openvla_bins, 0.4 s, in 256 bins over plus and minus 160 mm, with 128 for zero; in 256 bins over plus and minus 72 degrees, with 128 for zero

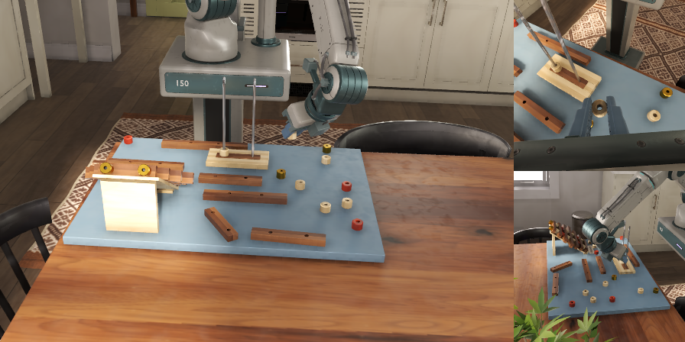R 78 -88 1239, -38 33 86, 85 -24 47, 19. Camera 1402, 3 -88 -48

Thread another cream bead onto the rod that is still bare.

103 67 113 128 106 116 0
